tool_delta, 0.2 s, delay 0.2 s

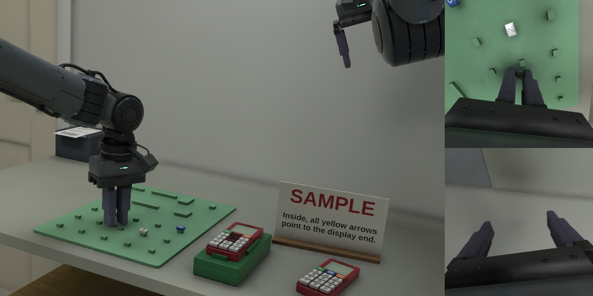R 308 42 1063, 39 91 15, -90 34 28, 94. L -174 385 936, 0 100 0, -79 0 -61, 16. Base. Camera 406, 2 24 97, 100 -8 0

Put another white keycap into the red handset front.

R500500500 L501499500500500499491 B500500500
